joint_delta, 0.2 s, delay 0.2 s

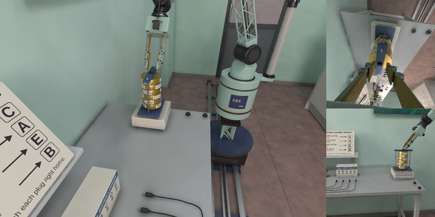R joints 60 19 111 -130 -40 83, 548 -564 333, 59 -3 -81, 1 100 -3, 44. Torso joints 35. Base. Camera 1485 -329 701, -82 -16 -55, -19 98 0

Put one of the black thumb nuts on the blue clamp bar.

R507437629717580204500 B500500500
